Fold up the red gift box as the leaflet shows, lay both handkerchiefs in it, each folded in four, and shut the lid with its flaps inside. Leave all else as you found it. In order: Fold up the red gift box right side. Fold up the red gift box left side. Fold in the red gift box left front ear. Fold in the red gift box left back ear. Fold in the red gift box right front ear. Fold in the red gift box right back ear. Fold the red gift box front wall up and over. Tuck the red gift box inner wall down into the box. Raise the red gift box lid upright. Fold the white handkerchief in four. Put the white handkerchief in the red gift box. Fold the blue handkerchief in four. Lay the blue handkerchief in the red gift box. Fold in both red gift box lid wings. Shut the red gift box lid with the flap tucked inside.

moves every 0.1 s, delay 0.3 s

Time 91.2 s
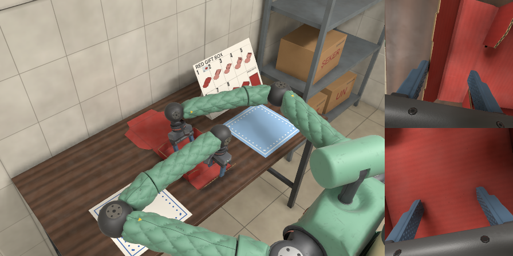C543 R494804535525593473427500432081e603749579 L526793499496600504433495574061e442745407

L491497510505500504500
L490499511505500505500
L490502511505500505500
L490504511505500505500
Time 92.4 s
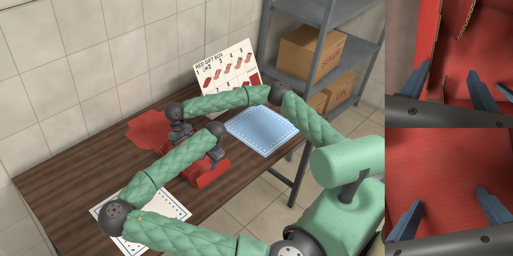C543 R494804535525593473427500432081e603749579 L517793509489599512433484573058e442745407

L498505503
L499503501500500500500e501501502
hold
hold
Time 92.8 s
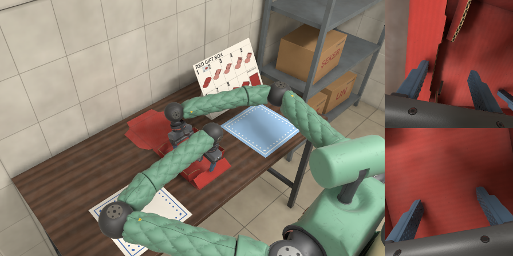C543 R494804535525593473427500432081e603749579 L516798511491599511433486573061e442748408

hold
L502495498
L504491496500500500504
L506488494
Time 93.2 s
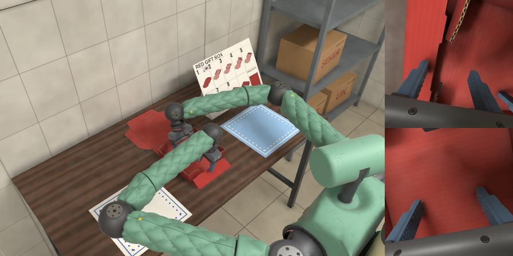C543 R494804535525593473427500432081e603749579 L515799511491599510433486573060e442747408

L507488493499500499511
L508490491498500499500
L509492490498500499508
L510496490498500498500
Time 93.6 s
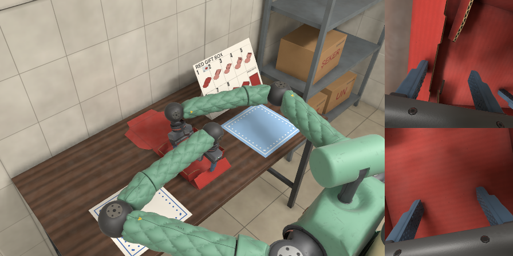C543 R494804535525593473427500432081e603749579 L517796510491599510433487573065e442746407

L509500492498500498505
L507505493
L506507494
L504505496
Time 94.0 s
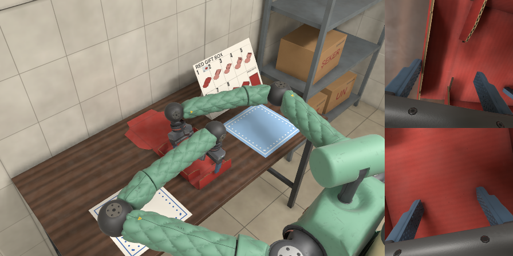C543 R494804535525593473427500432081e603749579 L520793506493599508433490573080e442745407

hold
L501499499
hold
L501500500
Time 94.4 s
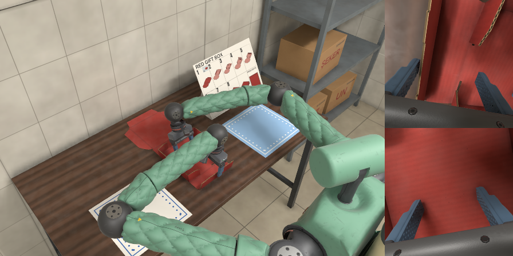C543 R494804535525593473427500432081e603749579 L522795504494600506433491573085e442746407

L501506500502500502500
L501513500503500503500
L500516501503500503500
L498515503
L498510503501500501500
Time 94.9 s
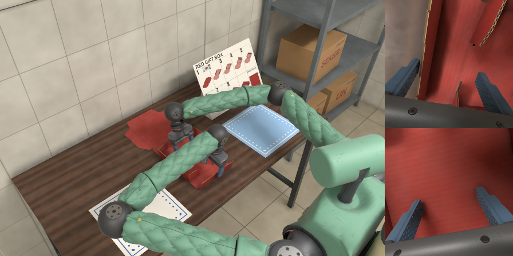C543 R494804535525593473427500432081e603749579 L522796504494600507433490573085e442747407

L498507503
L497502504
L496500505501500500500
L496496504503500502500
